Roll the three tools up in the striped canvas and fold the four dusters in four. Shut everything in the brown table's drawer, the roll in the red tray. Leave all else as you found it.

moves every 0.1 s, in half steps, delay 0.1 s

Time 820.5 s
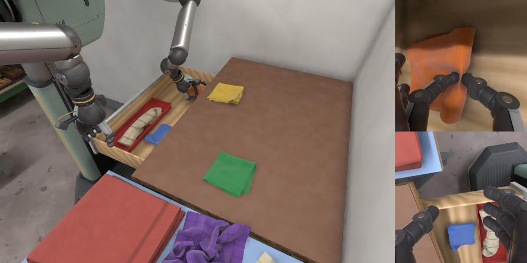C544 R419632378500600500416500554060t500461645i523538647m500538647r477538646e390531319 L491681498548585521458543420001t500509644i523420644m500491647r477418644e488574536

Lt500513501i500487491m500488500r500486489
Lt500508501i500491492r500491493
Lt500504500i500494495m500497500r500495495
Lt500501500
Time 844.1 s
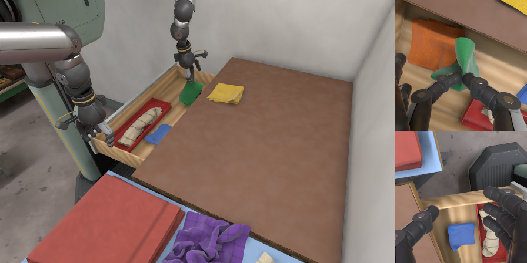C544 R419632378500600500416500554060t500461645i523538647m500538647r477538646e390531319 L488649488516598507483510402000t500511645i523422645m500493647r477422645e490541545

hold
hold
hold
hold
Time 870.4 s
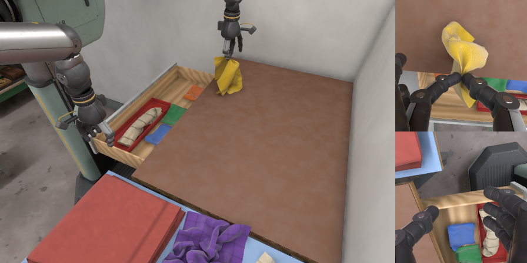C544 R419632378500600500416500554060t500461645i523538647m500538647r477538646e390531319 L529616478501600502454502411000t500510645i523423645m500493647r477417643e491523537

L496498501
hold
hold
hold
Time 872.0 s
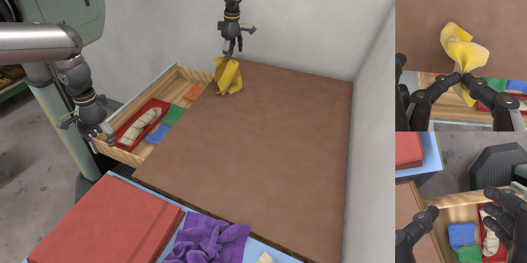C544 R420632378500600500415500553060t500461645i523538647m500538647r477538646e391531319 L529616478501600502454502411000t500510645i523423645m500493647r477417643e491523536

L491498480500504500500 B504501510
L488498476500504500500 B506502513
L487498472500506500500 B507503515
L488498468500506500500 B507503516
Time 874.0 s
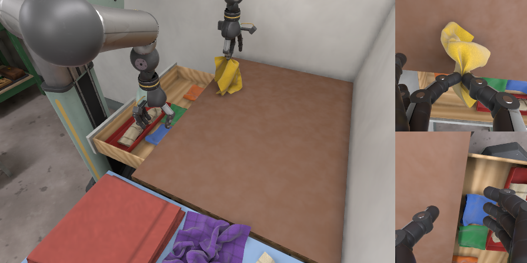C544 R462632396500600500404500526060t500461645i523538647m500538647r477538646e450531330 L529616479501600502455502411000t500510645i523423645m500493647r477417644e498519540

L486498471500506500500 B507502515
L489498474500506500500 B506502513
L490498478 B505502511
L492498484499502498500 B504502509
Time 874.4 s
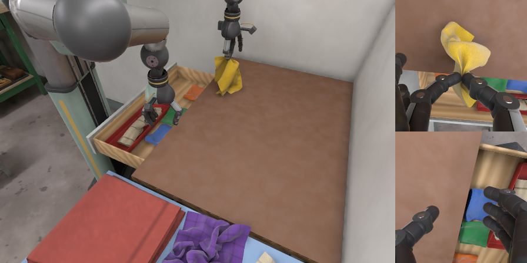C544 R468632399500600500402500522060t500461645i523538647m500538647r477538646e459531334 L529616479501600502455502411000t500510645i523423645m500493647r477417644e499519540

L493498489499504498500 B503501507
L494498491 B502501504
B501500502
hold
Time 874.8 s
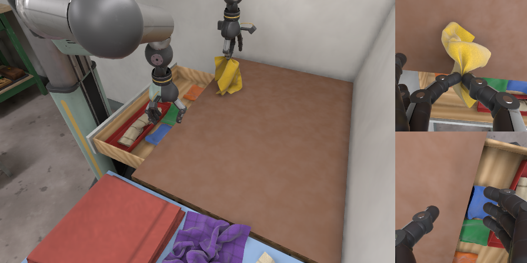C544 R470632401500600500402500520060t500461645i523538647m500538647r477538646e464531335 L529616479501600502455502411000t500510645i523423645m500493647r477417643e500519541

hold
hold
hold
hold
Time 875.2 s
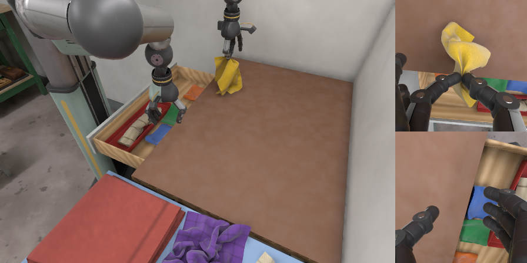C544 R470632401500600500402500520060t500461645i523538647m500538647r477538646e464531335 L529616479501600502455502411000t500510645i523423645m500493647r477417643e500519541

hold
hold
hold
L504502507
L512508513e498496501
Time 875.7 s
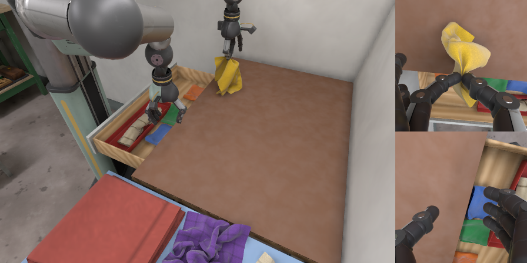C544 R470632401500600500402500520060t500461645i523538647m500538647r477538646e464531335 L529616479501600502455502411000t500510645i523423645m500493647r477417644e500519541

L520514522498500501500
L525516526
L526520530498500501500
L526522530498502501500
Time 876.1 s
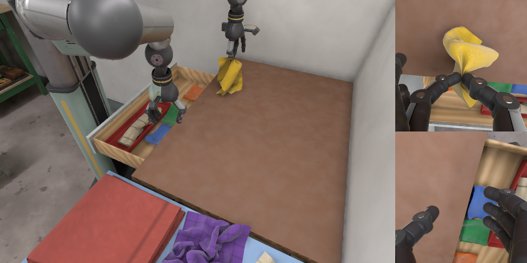C544 R470632401500600500402500520060t500461645i523538647m500538647r477538646e464531335 L534619484501600501454501411000t500510645i523423645m500493647r477417643e499519542

L524524529
L522526527498500501500
L524526527
L523526525
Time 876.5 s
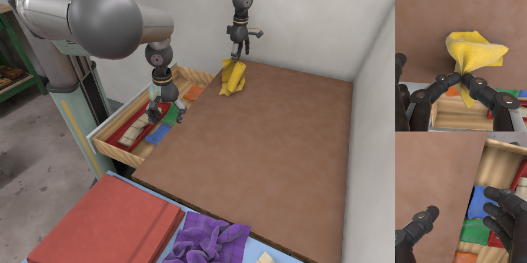C544 R470632401500600500402500520060t500461645i523538647m500538647r477538646e464531335 L540625490500600500454500411000t500510645i523423645m500493647r477417643e499523545

L521530526
L519530524
L518530522
L519532524
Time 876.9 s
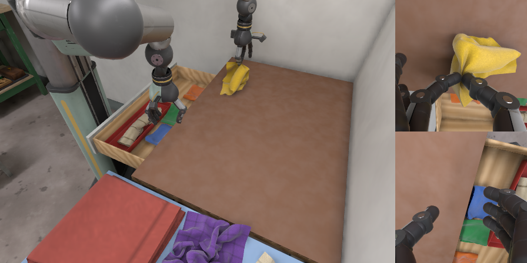C544 R470632401500600500402500520060t500461645i523538647m500538647r477538646e464531335 L545632495500600499454499411000t500510645i523423645m500493647r477417644e500527546

L521530524
L521530524
L521530524
L518532522
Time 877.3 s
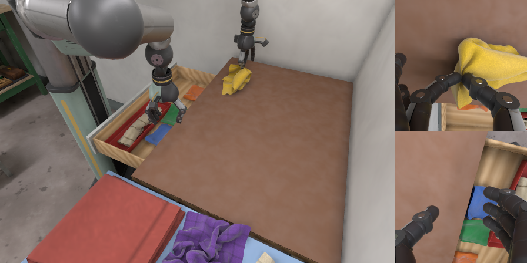C544 R470632401500600500402500520060t500461645i523538647m500538647r477538646e464531335 L550639500500600499454499411000t500510645i523423645m500493647r477417643e501531546

L520532522
L520530522
L515524519
L509516512
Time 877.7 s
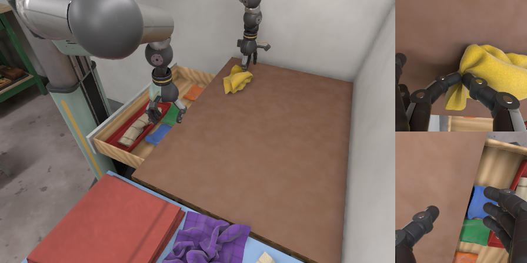C544 R470632401500600500402500520060t500461645i523538647m500538647r477538646e464531335 L555647505500600499454499411000t500510645i523423645m500493647r477417643e502536545

L503508505
hold
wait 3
L499496502t500487494i500498499m500521488r500495497
L502496506t500497497i500489495m500508494r500488492
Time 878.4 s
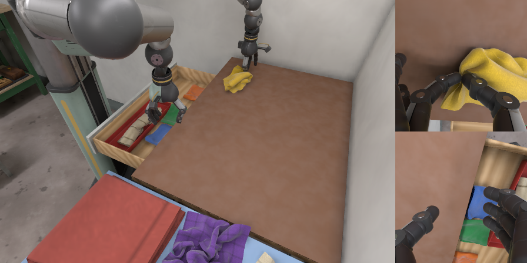C544 R470632401500600500402500520060t500461645i523538647m500538647r477538646e464531335 L556648506500600499454500411000t500510645i523423645m500493647r477417643e502538544

L502496508t500509500i500479488m500491499r500483488
L502496506t500515500m500484499r500487491
L502496506t500516501i500485489m500482501
L500496506t500510501i500494495m500488501r500496496
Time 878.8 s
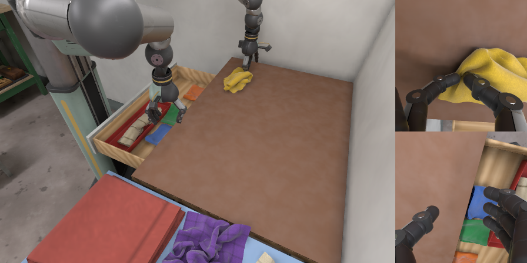C544 R470632401500600500402500520060t500461645i523538647m500538647r477538646e464531335 L556648508500600499454500411009t500515644i523405636m500488646r477403635e502538544

L500496506i500495496m500496500r500495496
L502498506
L501498504
hold
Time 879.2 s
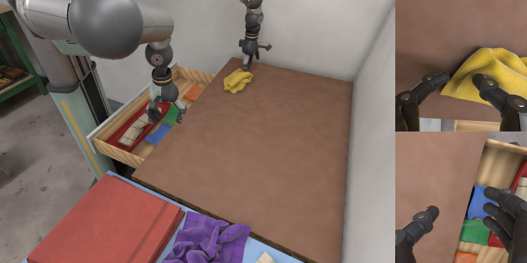C544 R470632401500600500402500520060t500461645i523538647m500538647r477538646e464531335 L557648509500600499454500411030t500524645i523398630m500477646r477398630e502537545

hold
Li500498498
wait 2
L498480501500494500500
L496460501500486500500
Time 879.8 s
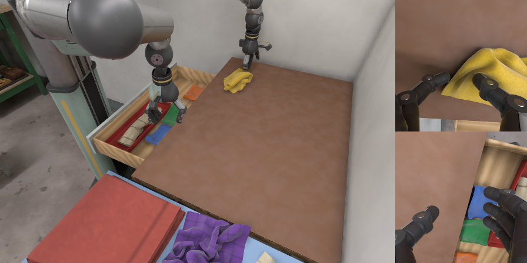C544 R470632401500600500402500520060t500461645i523538647m500538647r477538646e464531335 L557647509500600500455500411030t500524645i523399631m500477646r477397629e502537545

L496446499500478500500
L495444497500474500500
L492458494501472498500
L487480489502470493500
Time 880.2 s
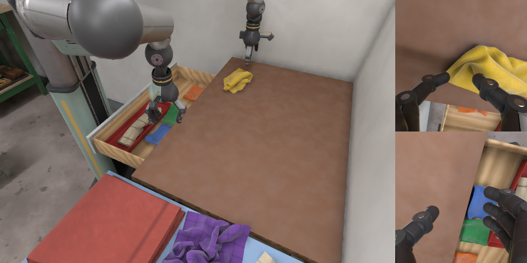C544 R470632401500600500402500520060t500461645i523538647m500538647r477538646e464531335 L557636508501600500471500404030t500524645i523399631m500477646r477397629e501532547

L484490486502470493500
L478492481502472493500
L473492474504472491500
L468494471504472491500e502494493
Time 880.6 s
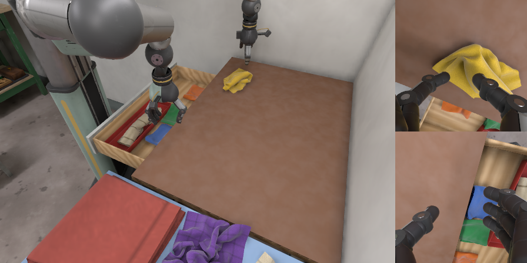C544 R470632401500600500402500520060t500461645i523538647m500538647r477538646e464531335 L553634505506600502493503400030t500524645i523399631m500477646r477397629e500531549

L465494468502472493500
L464494464502470493500
L464496464502470491500
L464496464502472491500
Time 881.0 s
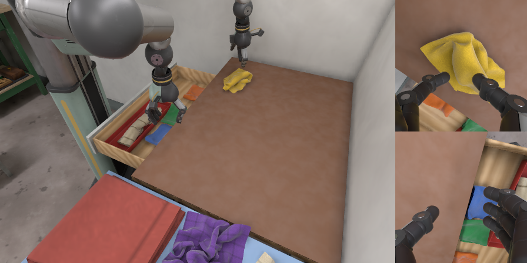C544 R470632401500600500402500520060t500461645i523538647m500538647r477538646e464531335 L546633497511599507515505401030t500524645i523399631m500477646r477397629e500530548

L463496462502472491500
L466498463502472493500
L468498463502470493500e511492456
L473498466504470493500e511480448
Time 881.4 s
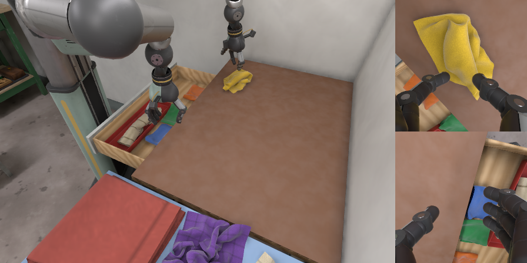C544 R470632401500600500402500520060t500461645i523538647m500538647r477538646e464531335 L539633489515598511537505407030t500524645i523399631m500477646r477397629e502531543

L477498469506472492500e512486443
L477502469509472494500e512488433
L477506469509472494500e510488425
L479506468509472494500e507488422
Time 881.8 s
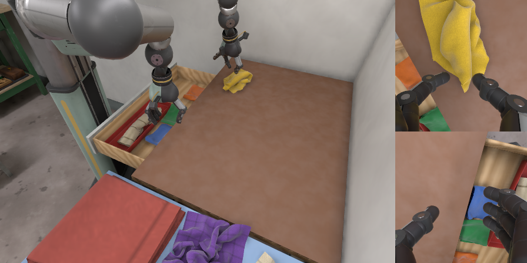C544 R470632401500600500402500520060t500461645i523538647m500538647r477538646e464531335 L534633482517597520557507418030t500524645i523399631m500477646r477397629e504528531

L480510470509472494500e504490420
L480514470509472494500e499496418
L480516470509472494500e495500417
L480518472509472494500e493504417
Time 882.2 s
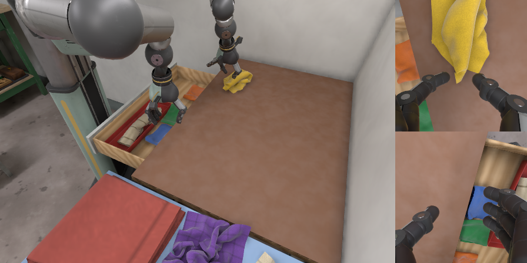C544 R470633401500600500402500520060t500461645i523538647m500538647r477538646e464531335 L530636475516594530573510432030t500524645i523399631m500477646r477397629e505525513

L482518472509472494500e491510418
L483520473509474496500e492522428
L486516479507478496500e491524442
L490512484505484497500e491516457
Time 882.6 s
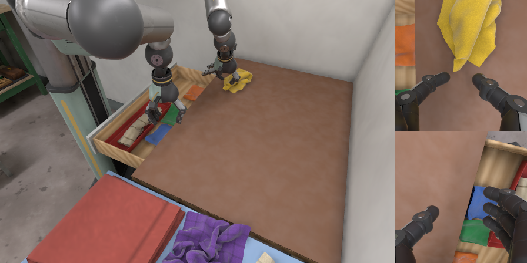C544 R470632401500600500402500520060t500461645i523538647m500538647r477538646e464531335 L526640469512591540586511450030t500524645i523399631m500477646r477397629e504527497

hold
hold
L499498502499500498500
hold
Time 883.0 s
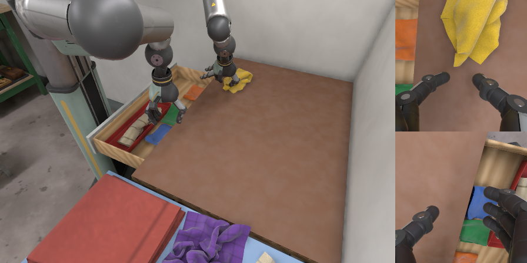C544 R470632401500600500402500520060t500461645i523538647m500538647r477538646e464531335 L526642468511590542588511454030t500524645i523399631m500477646r477397629e503529491

hold
hold
hold
hold
L497500505
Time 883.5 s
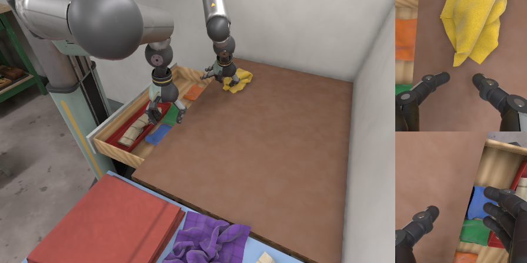C544 R470632401500600500402500520060t500461645i523538647m500538647r477538646e464531335 L526642468512590542588510454030t500524645i523399631m500477646r477397629e503529491

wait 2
L499498502
hold
L499500504
L500506506499500498500
L499514511497500497500
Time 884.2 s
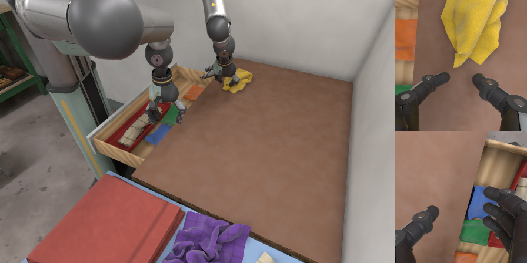C544 R470632401500600500402500520060t500461645i523538647m500538647r477538646e464531335 L526642468512590542588510454030t500524645i523399631m500477646r477397629e503529492

L498520515497500495500
L499524519497500495500
L500526516497500495500
L500524516496500493500
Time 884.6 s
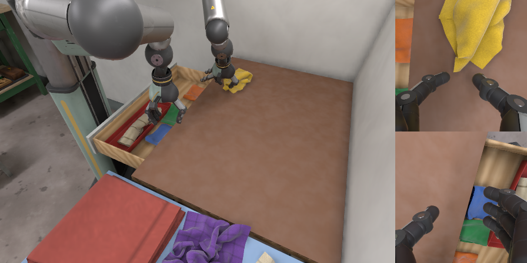C544 R470632401500600500402500520060t500461645i523538647m500538647r477538646e464531335 L526646471514590540589506454030t500524645i523399631m500477646r477397629e504531494

L498524517496500493500
L498522515497500495500
L499516513
L500508508499500498500
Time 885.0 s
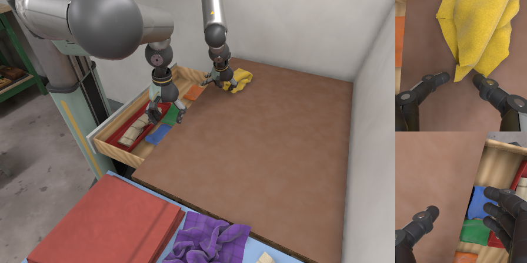C544 R470632401500600500402500520060t500461645i523538647m500538647r477538646e464531335 L526652474518591538589501454030t500524645i523399631m500477646r477397629e505534497

L499502504499500498500
hold
hold
hold
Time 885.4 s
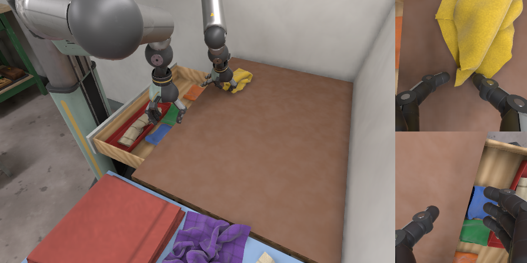C544 R470632401500600500402500520060t500461645i523538647m500538647r477538646e464531335 L526653474519590538589500454030t500524645i523399631m500477646r477397629e505535497

L499498504t500496500i500498498m500502501
Lt500494500m500504501
hold
Lt500494500i500498498m500506500
Lt500494500m500506500
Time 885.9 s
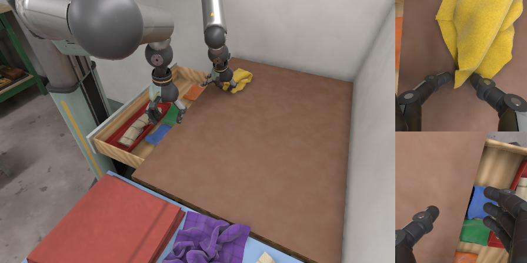C544 R470632401500600500402500520060t500461645i523538647m500538647r477538646e464531335 L526653475519590538589500454022t500520645i523399631m500480647r477397629e505535498

Lt500494500m500506500
Lt500494500m500506500
Lt500494500m500506500
Lt500494500m500506500
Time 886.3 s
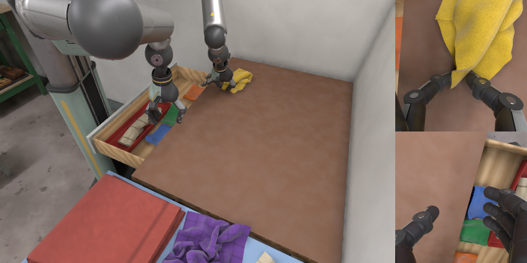C544 R470632401500600500402500520060t500461645i523538647m500538647r477538646e464531335 L526653475519590538589500454009t500513645i523400631m500487647r477397629e505535498

Lt500494500m500506500
Lt500494500m500506500
Lt500494499m500507499
Lt500493499m500508498
Lt500495498m500509497
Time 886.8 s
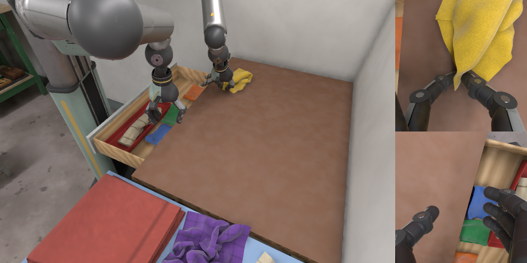C544 R470632401500600500402500520060t500461645i523538647m500538647r477538646e464531335 L526653475519590538589500454000t500508646i523400631m500491649r477397629e505535498

Lt500489495i500500499m500517492r500503502
Lt500484491i500503503m500526486r500506505
Lt500482490i500506505m500528484r500506505
Lt500482491i500506505m500528485r500506505
Li500506504r500506505
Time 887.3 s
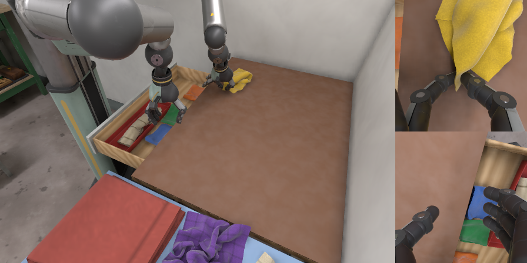C544 R470632401500600500402500520060t500461645i523538647m500538647r477538646e464531335 L526653475519590538589500454000t500508646i523404635m500492648r477403634e505535498

Li500505504r500507505
Li500504503r500507505
Li500505503r500506504
Li500503502r500506503
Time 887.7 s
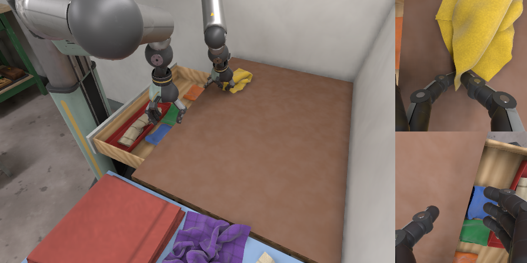C544 R470632401500600500402500520060t500461645i523538647m500538647r477538646e464531335 L526653475519590538589500454000t500508646i523410639m500492648r477410639e505535498

Li500501500
Li500502501r500504502
Lr500505503
Li500504502r500506503
Lr500504502
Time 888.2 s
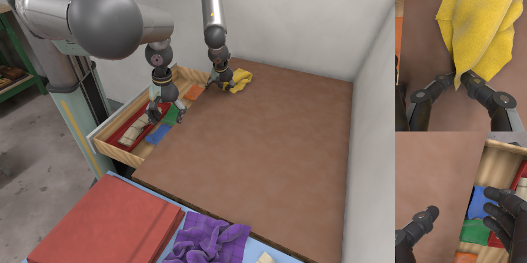C544 R470632401500600500402500520060t500461645i523538647m500538647r477538646e464531335 L526653475519590538589500454000t500508646i523414642m500492648r477417643e505535498

Lt500484492i500503501m500524487
Lt500489495i500503502m500518492r500503501
Lt500490496i500504502m500516493
hold
Lt500489495i500501500m500517492
Lt500488494i500501500m500519491
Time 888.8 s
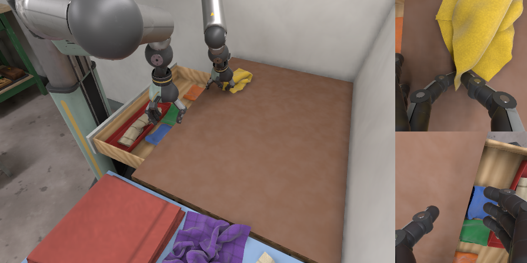C544 R470632401500600500402500520060t500461645i523538647m500538647r477538646e464531335 L526653475519591538589500454000t500508646i523421645m500492648r477420644e505535498

Lt500486494i500501500m500521490
Lt500485493m500524488
Rt500495502i500508501m500505501r500508501
Rt500485504i500523501m500516503r500523501
Rt500475503i500545494m500528501r500545494
Rt500472500i500553485m500530499r500553485
Rt500475497i500542482m500522497r500542482
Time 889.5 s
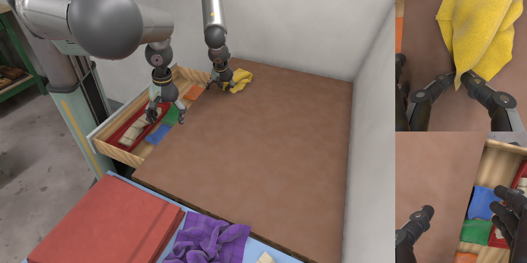C544 R470632401500600500402500520086t500449648i523559648m500552650r477559648e464531335 L526653475519591538589500454000t500508646i523422645m500492648r477420644e505535498

Ri500523487r500523487
Ri500510492r500510492
hold
hold
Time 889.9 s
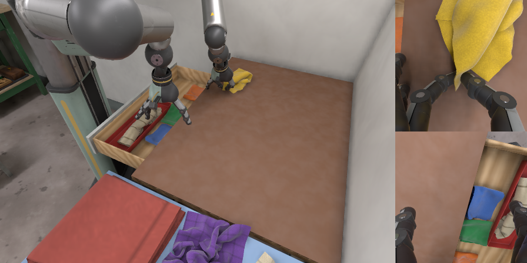C544 R470632401500600500402500520126t500426646i523601630m500573647r477601630e464531335 L526653475519591538589501454000t500508646i523422645m500492648r477420644e505535498

Rr500502498 Lt500483492m500526487
Ri500502498r500502498 Lt500482491m500528485
R501498502t500503500i500504496m500498500r500504496 L499496502498500499500
R505496505500496500500t500506500m500494500 L499482504494500502500
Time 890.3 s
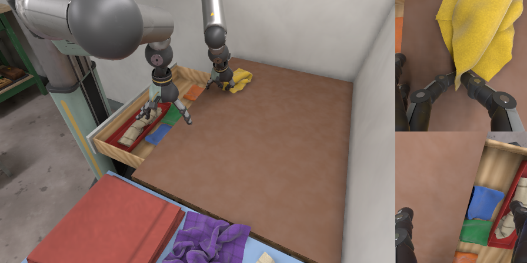C544 R470632401500600500402500520126t500424645i523598633m500574647r477598633e464531335 L526653475519591538589500454000t500508646i523422645m500492648r477421644e505535498

R511496512500492500500t500509500m500491500 L501468510489500505500t500485493i500501500m500523488r500502501
R521494517499488498500t500511500m500490500 L502456514482500509500t500489495m500518492
R528494522499484498500t500510500m500490500 L503450520478500512500t500488495
R534496526498480501500t500509500m500489500 L506456523478500512500t500487494m500520490
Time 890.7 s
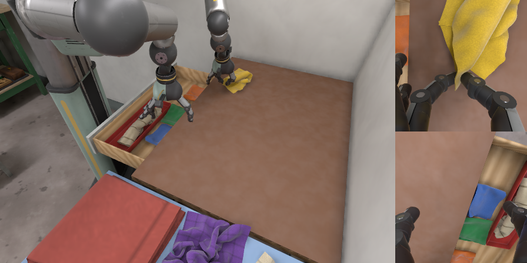C544 R474632403500600500401500513111t500434645i523598633m500563647r477598633e466530337 L527645476515595528589500454000t500508646i523423645m500492648r477422645e506529507

R539498531498476501500t500507499m500489499 L507464525482500509500
R546500535500476500500t500506499m500489499 L510468530484500508500m500521490
R549500539502474499500t500506500m500490500 L513472534484500508500i500499500e491500583
R553498544500474500500t500507500m500489500 L514476540484500508500t500486493e488506582
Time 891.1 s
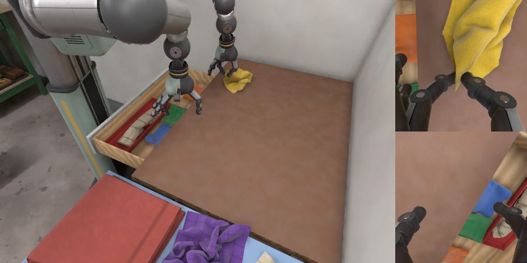C544 R483632410500600500400500495090t500443645i523598633m500550646r477598633e472529344 L529638482508599515589499454000t500508646i523423645m500492648r477423645e504522525

R554498550500474500500t500508500m500489500 L515480542486500508500m500522489e486502572
R555498552499474498500t500509500m500488500 L514482540486500508500
R552498550501474498500t500509500m500488500 L513486536486500508500t500485493m500523488
R550500549502474499500t500509500m500488500 L512490530487500507500
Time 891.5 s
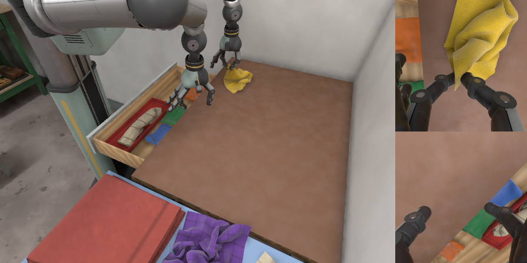C544 R495631421500600500403500475070t500450645i523598633m500538646r477598633e480529356 L532634490502600503589499454000t500508646i523422645m500492648r477423645e501523542

R550500549500474500500t500509500m500489500e528496559 L511492526489500507500m500524488e487516538
R550502551499474498500t500509500m500495500e527494563 L510494524491500504500e490520534
R551502553499474498500t500509500m500496500 L508494525493500504500t500484492e491518529
R549502555500474500500t500510500 L508494525493500504500m500525487
